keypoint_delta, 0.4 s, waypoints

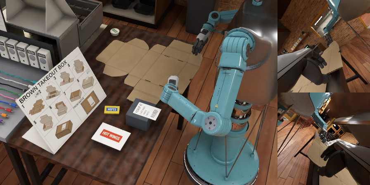R 358 1242 1575, -27 90 -34, -54 -44 -72, 33, tips 15 23 124, 21 70 125, 4 70 125. L 201 1243 1277, 7 90 43, -14 44 -89, 32, tips 15 -23 124, 21 -70 125, 4 -70 125. Base. Camera 2078, 1 71 71, 100 -2 0

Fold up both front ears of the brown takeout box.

R484480467493497491499498499t500503500i500500500m500500500 L518479532502496512500497503t501498500i500500500m500500500
